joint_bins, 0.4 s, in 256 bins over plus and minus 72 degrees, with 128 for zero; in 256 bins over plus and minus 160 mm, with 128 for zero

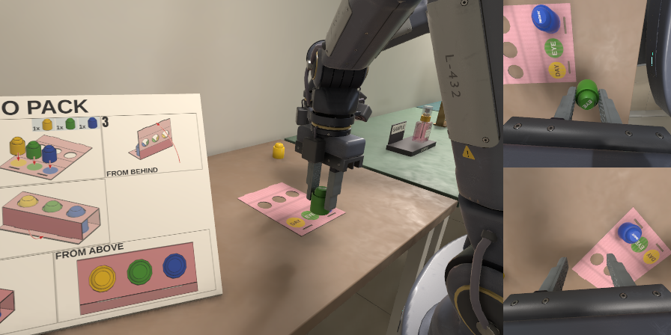R joints -23 32 -5 92 -18 64 -13, 474 -103 92, 0 0 -100, -65 76 0, 60. L joints -20 21 14 114 -25 60 126, 349 66 91, 0 0 -100, -97 24 0, 33. Torso joints 429. Base. Camera 103 547 356, 60 -70 -38, -75 -66 4

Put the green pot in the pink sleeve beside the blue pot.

145 143 129 94 129 141 99 138 127 151 136 104 119 135 104 66 128 128 128 128
